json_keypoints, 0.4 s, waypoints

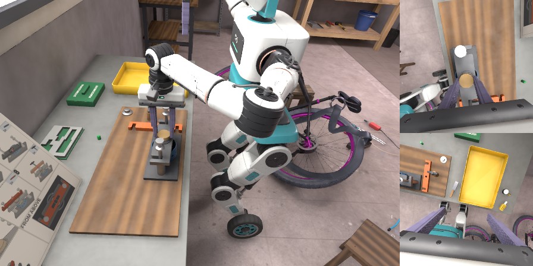R 336 -150 322, 0 0 -100, 0 -100 0, 128. L 408 297 123, 0 0 -100, 100 -7 0, 41. Base. Camera 364 910 656, -9 -75 -65, -100 6 7
{"right": {"points": [336.0, -149.6, 442.2, 335.9, -75.6, 322.2, 335.8, -223.6, 322.1]}, "left": {"points": [408.1, 296.8, 243.5, 438.3, 294.7, 123.4, 377.1, 299.0, 123.6]}, "base": [0.0, 0.0, 0.000]}

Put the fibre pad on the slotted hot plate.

{"left": {"points": [408.8, 295.5, 236.8, 434.4, 293.8, 116.7, 382.7, 297.4, 116.8]}, "base": [-0.1, 0.0, 0.000]}
